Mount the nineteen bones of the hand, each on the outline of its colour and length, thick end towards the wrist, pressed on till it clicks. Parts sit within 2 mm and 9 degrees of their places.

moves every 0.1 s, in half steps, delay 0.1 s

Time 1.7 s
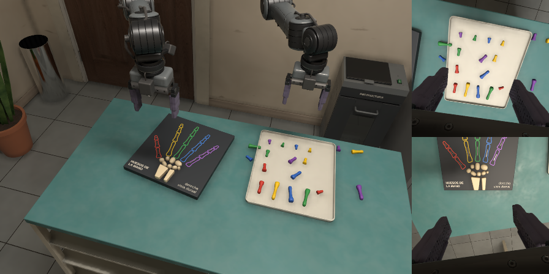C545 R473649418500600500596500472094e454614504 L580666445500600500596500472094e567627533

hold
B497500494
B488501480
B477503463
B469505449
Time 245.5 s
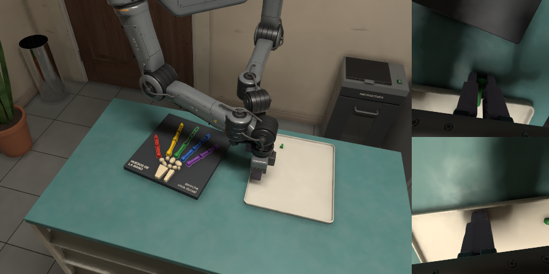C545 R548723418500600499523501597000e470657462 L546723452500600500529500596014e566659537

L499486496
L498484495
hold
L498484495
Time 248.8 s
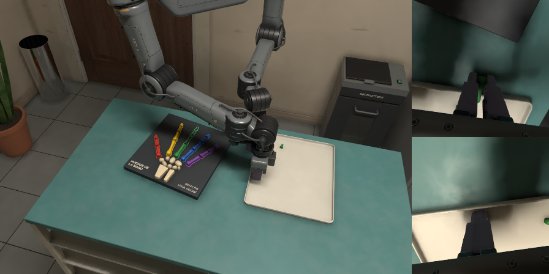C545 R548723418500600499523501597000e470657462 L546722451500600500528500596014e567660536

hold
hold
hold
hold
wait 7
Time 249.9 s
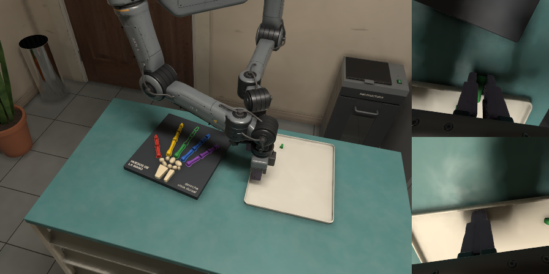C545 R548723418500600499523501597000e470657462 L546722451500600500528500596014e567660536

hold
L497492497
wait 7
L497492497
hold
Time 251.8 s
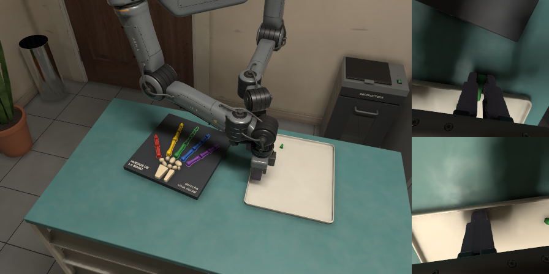C545 R548723418500600499523501597000e470657462 L546721451501600501528499596014e568660536

hold
hold
hold
hold
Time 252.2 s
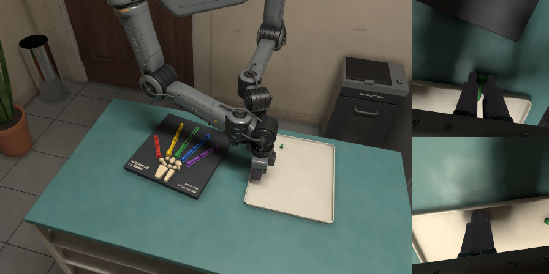C545 R548723418500600499523501597000e470657462 L546721451501600501528499596014e568660536

hold
hold
hold
hold
hold
L495492496
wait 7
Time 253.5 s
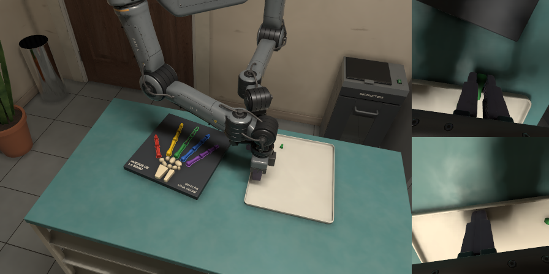C545 R548723418500600499523501597000e470657462 L546720451501600501528499596014e568660536

hold
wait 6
R489530507 L496498499
R492522504 L498502499
R492520504
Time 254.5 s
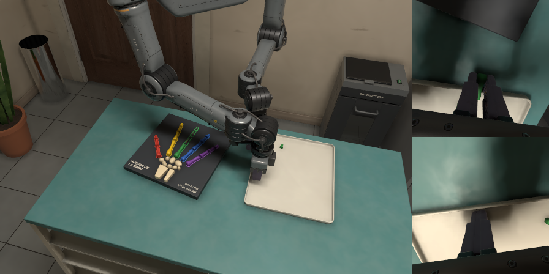C545 R548723418500600499523501597000e470657462 L546720451501600501528499596014e568660536

Re497496484
Re498494476
Re498494474
Re499494472
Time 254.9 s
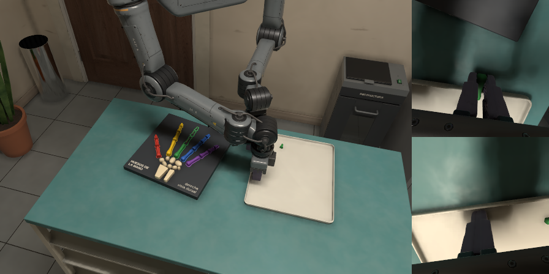C545 R548723418500600500523500597000e470656460 L546720451500600500529500596014e568659536

Re500494468
R494520504e500492464
Re499490460
Re498486457
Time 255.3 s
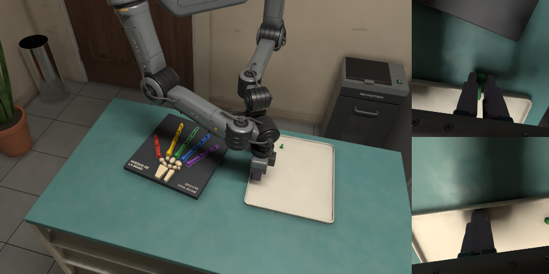C545 R548723418500600500524500597000e472655454 L546720451500600500529500596014e568660536

Re497484453
Re495482447
Re496480446
Re494478445
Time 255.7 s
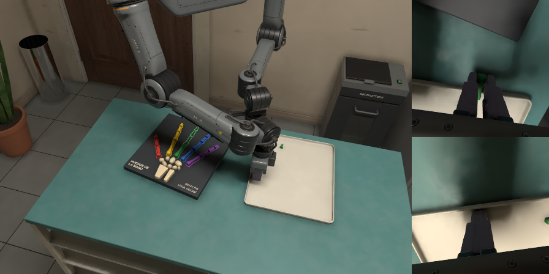C545 R548723418500600500524500597000e474651446 L546720451501600500529500596014e568659536

Re493476447
Re493474447
Re494472449
Re497472453
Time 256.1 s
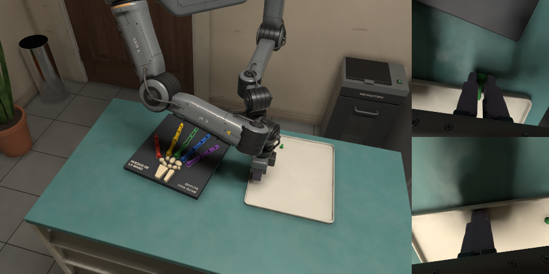C545 R548723418500600500524500597000e474646434 L546720451501600500529500596014e568659536

Re499470455
Re502468458
Re505466461
Re508464465
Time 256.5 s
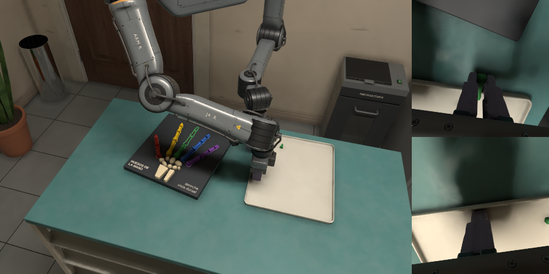C545 R548723418500600500524500597000e475638424 L546720451500600500529500596014e568660536

Re509464467
Re513464469
R494516504e513468475 L499502502499500502513
R497508501e510476484
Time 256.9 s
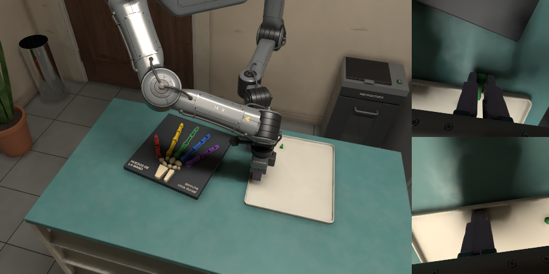C545 R548723418500600500524500597000e478629416 L546720451500600500529500596014e568660536

R498498499e505486491 L497500501
R498490499 L497496501
R501478498 L500490500
R503464499 L502484501
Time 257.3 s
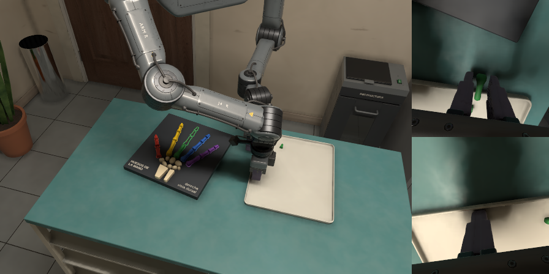C545 R547722418500600500524500597000e479626413 L546720451500600500529500596027e567660536

R500454500 L502482501
R496448499500502500500e493472477 L499482502
R482448496500508500500e487458466 L500484500500502500500
R459454490500514500500e463464466 L501490498500504500500
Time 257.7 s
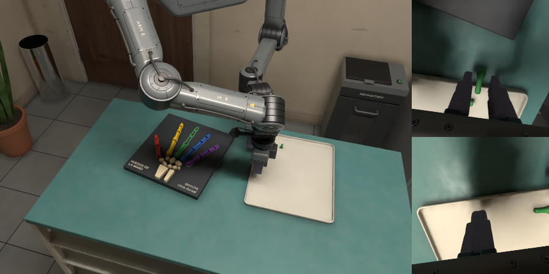C545 R547712418500600499524500597000e478621409 L546716451500600500529501596027e570659536

R433464485502522501500e436480469 L501496496500514500500
R409478481502532501500e418476467 L505500493500528500500
R394490476500538500500e407456462 L510500489500546500500
R386496473500542500500e405440463 L516500484500564500500
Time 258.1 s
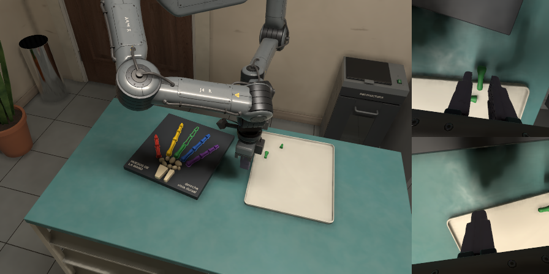C545 R533704414500600500540500591000e465615402 L547714450500600500540501592027e570659535

R382500474502544501540e397454479 L519502483500576500500
R382500474502542501540e389474497 L519502483500582500500
R381502476502542501540e384484511 L519502481500584500500
R382502474500542500540e385484521 L522502480500584500500
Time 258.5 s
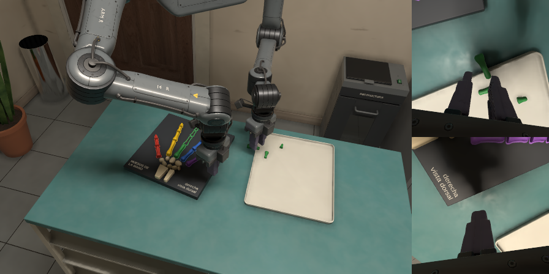C545 R508703408500600500568500573000e441605397 L551714446499600500582501557027e566660535

R385502473500542500540e388480529 L521500482498582499500
R384502475500542500540 L519500481498580499500
R384502475500542500540 L518502485501572498500
R382500474500544500540 L513502488500556500500
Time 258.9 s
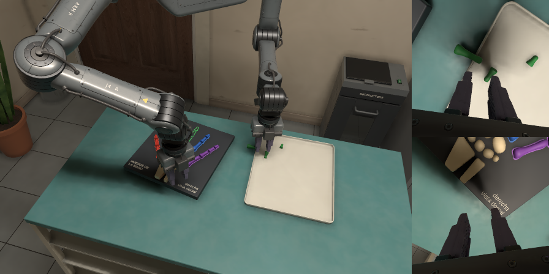C545 R481703402500600500588500547041e416600403 L555714442499600500600501496027e563660533

R383500472500544500539 L510504491500538500500
R382502474500542500500 L506506496500522500500
R383500472500542500500 L503506497
R382500474500542500500 L500506500500502500500
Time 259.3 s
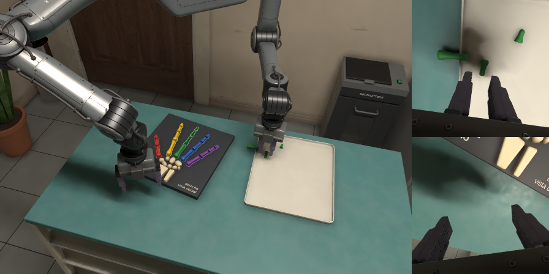C545 R455703396500600500599500515094e395594414 L558715440499600500594501465027e561660531

R386500475500542500500
R390500476500540500500
R402500477500536500500
R422502481499528502500
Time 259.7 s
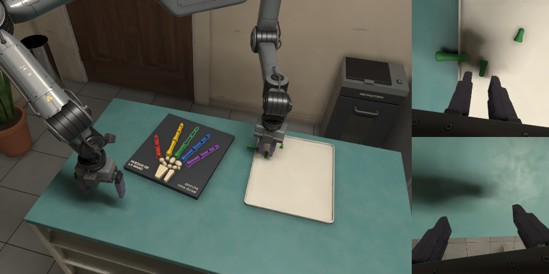C545 R429703390500600500599500483094e384587425 L558716440499600500593501464027e561660531

R447500488499518502500
R472500495500510500500
R490500499
R498500499500502500500
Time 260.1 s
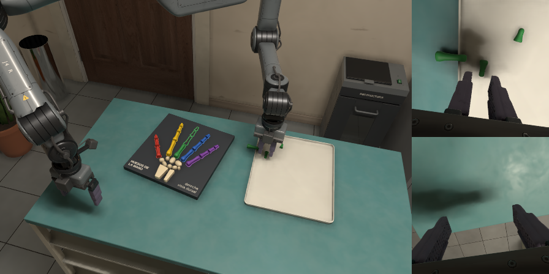C545 R417703387500600500595500468094e381584429 L558716440499600500593501464027e561660531

hold
hold
L501508498500498500500
L501518498500494500500
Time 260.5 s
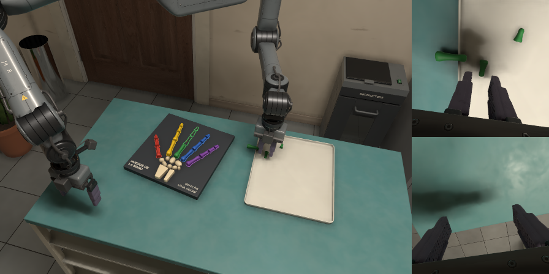C545 R416703387500600500594500467094e381584429 L558716440499600500593501464027e561660531

L501524498500494500500
L502526501500496500500
L502520501
L500514500
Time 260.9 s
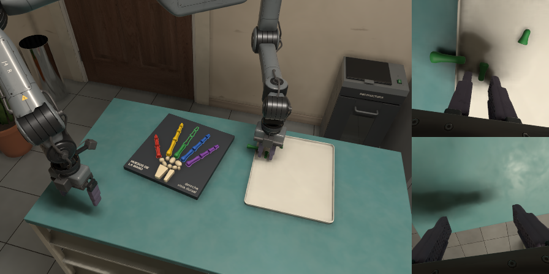C545 R416703387500600500594500467094e381584429 L558721440499600500595501467027e562660530

hold
hold
L500500500500500500473
hold
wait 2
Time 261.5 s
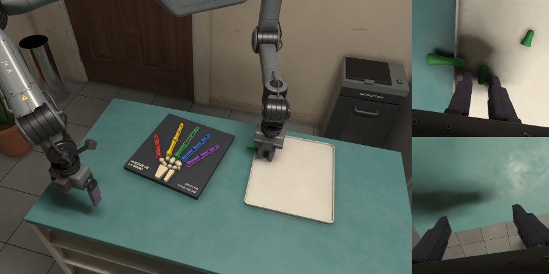C545 R416703387500600500594500467094e381584429 L558723440499600500595501467027e562660530

hold
hold
hold
hold
L500492500
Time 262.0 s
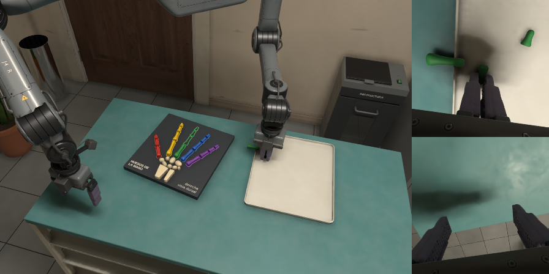C545 R416703387500600500594500467094e381584429 L558723440499600500595501467009e562660530

L500482500
L500470500
L499460502500502500500
L495458502500510500500
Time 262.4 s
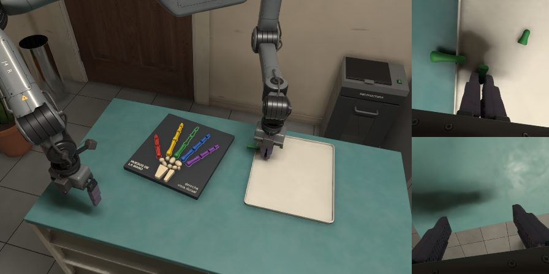C545 R416703387500600500594500467094e381584429 L558719440499600500595501468009e562660530

L487460506500520500500
L475468512500536500500
L462480517500554500500
L455490520500568500500
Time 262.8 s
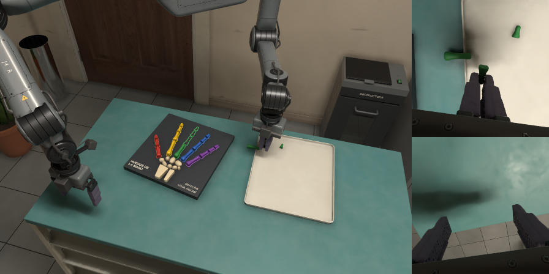C545 R416703387500600500594500467094e381584429 L555710441499600500588500452009e560660532

L451498525500576500500
L448500527502578501500
L449500525500580500500
L447500524500580500500
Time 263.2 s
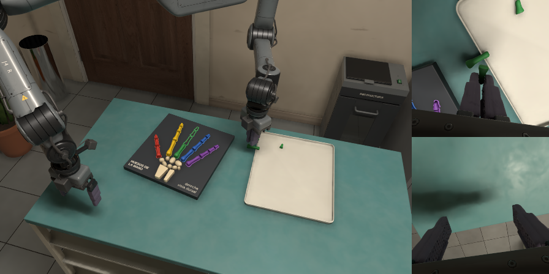C545 R416703387500600500594500467094e381584429 L544709447500600500549501413009e558659535

L448502527500580500500
L447500526500580500500
L447500524500580500500
L449500525502580501500
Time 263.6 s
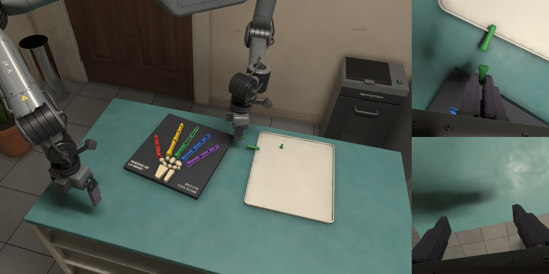C545 R416703387500600500594500467094e381584429 L532709452500600500488500401009e556659537

L448500527502580501500
L447500526500580500500
L447500524500578500500
L449500525500578500500
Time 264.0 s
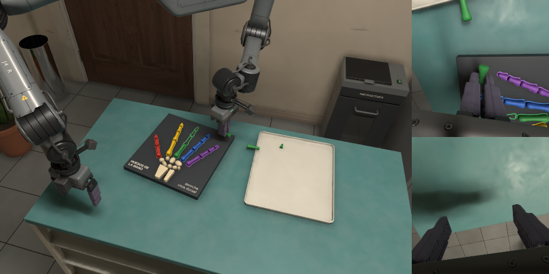C545 R416703387500600500594500467094e381584429 L521709458500600500432501427009e553659537

L448500527502580501500
L448500527502580501500
L447500524500578500500
L450502523500576500500
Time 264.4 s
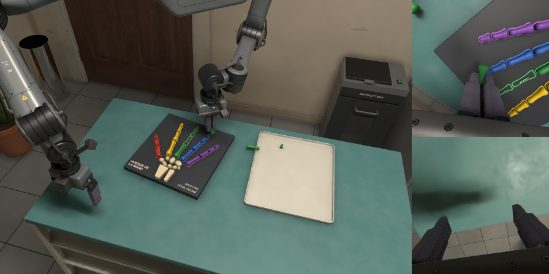C545 R416703387500600500594500467094e381584429 L509709463501600500402501480009e548658536

L454502522500572500500
L462508519502560501500e497500490
L472514514502544501500
L485518507499526502500
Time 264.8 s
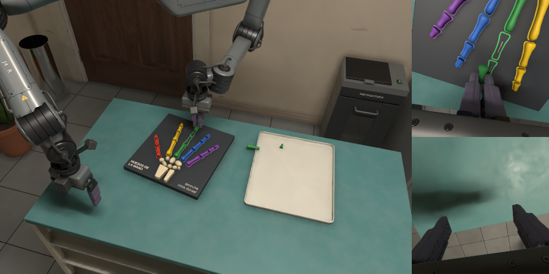C545 R416703387500600500594500467094e381584429 L499710468501600500406501534009e546658533

L492518504499512502500
L497514501
L498508499
hold
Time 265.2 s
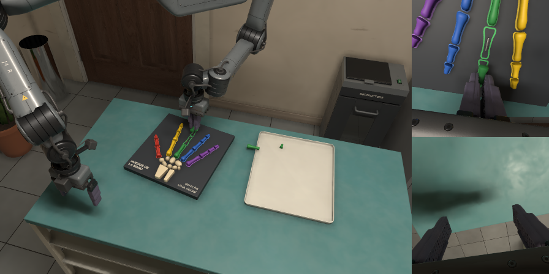C545 R416703387500600500594500467094e381584429 L496713469500600500411500546009e549659530

hold
hold
L502506501
L501512503
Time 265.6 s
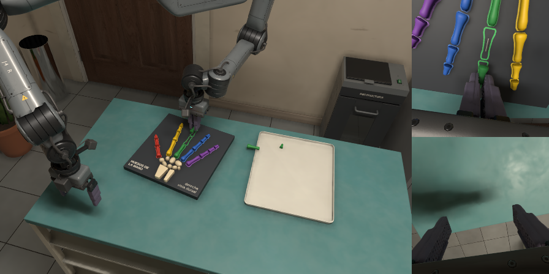C545 R416703387500600500594500467094e381584429 L496714469500600500411500545009e549659530

L500512500
L500512500
L500512500
L500510500
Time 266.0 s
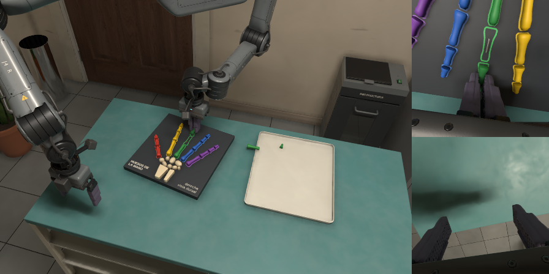C545 R416703387500600500594500467094e381584429 L496717469500600500411500545009e552659528

L500508500
L500506500
hold
hold
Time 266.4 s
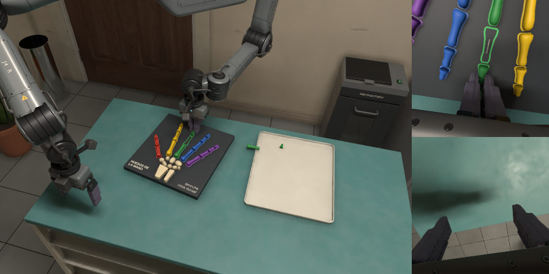C545 R416703387500600500594500467094e381584429 L496718469500600500411500545009e554659526

L503508503
L505514504
L505518504
L506520506
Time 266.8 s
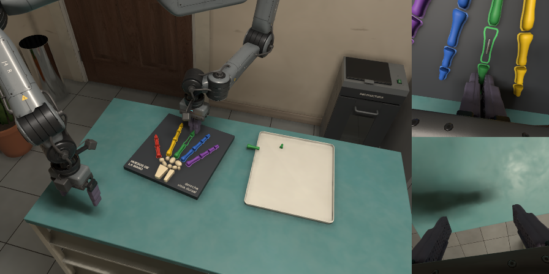C545 R416703387500600500594500467094e381584429 L496718469499600499411500545009e555659526

L506522506
R500500500
L503510503
L500502500503500497510
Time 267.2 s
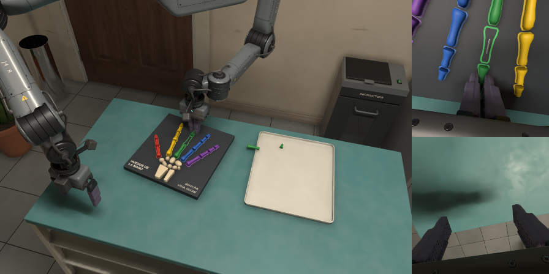C545 R416703387500600500594500467094e381584429 L496719470499600499411500545009e556660525

L500500500503500499508
hold
hold
hold
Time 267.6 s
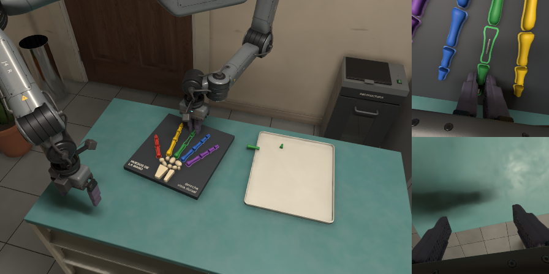C545 R416703387500600500594500467094e381584429 L497719470500600500411500545017e555660526

hold
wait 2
L500492500
L500484500
L498474499
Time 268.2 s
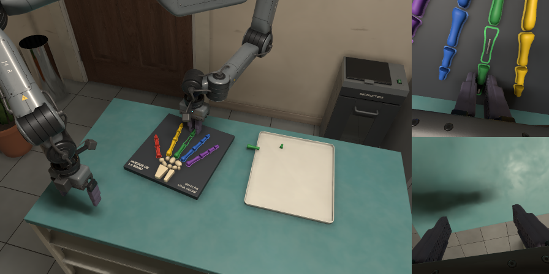C545 R416703387500600500594500467094e381584429 L497718469500600500411500545017e554659527

L501466498498498499510
L509466499500490500500
L520472496501478498500
L535482495501460498500
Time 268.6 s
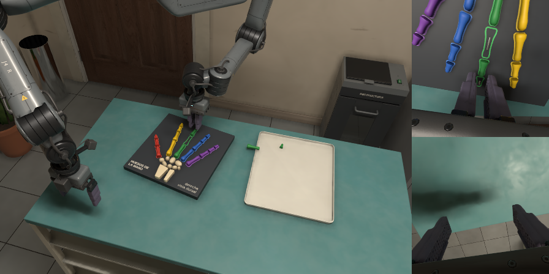C545 R416703387500600500594500467094e381584429 L497711469500600500409500542017e547658533

L551492492500442500500
L565500491500428500500
L570500488500420500500
L572500487500416500500
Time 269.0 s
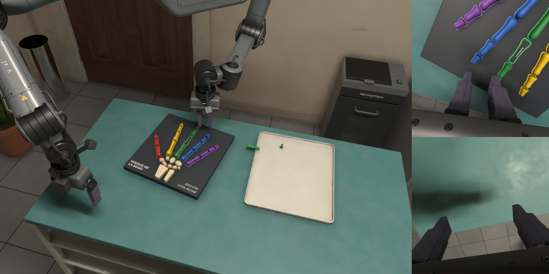C545 R416703387500600500594500467094e381584429 L508709468500600501400500501027e549658539

L575500486501414498500
L575500486499414497500
L574500488498414499500
L576500488500416500500
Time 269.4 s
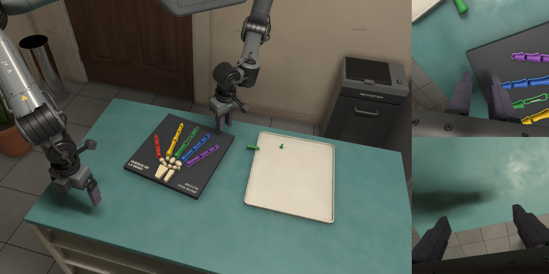C545 R416703387500600500594500467094e381584429 L524709465500600501421501439027e555658544

L574500488500416500500
L573500485500416500500
L574500488501414498500
L574500488501414498500
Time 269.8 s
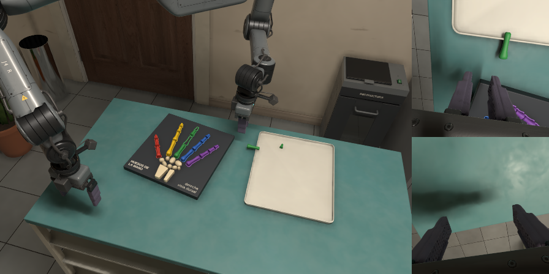C545 R416703387500600500594500467094e381584429 L541709462499600501475500403027e556657548

L574500488498416499500
L574500488498416499500
L574500488501416498500
L570502486501418498500
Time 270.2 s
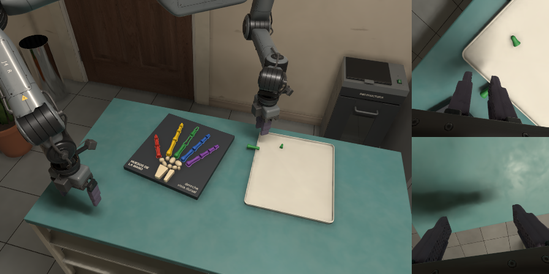C545 R416703387500600500594500467094e381584429 L558709460499600500540500408027e556657549

L568506488500424500500
L556516492500438500500
L541522493500454500500
L525524496501472498500
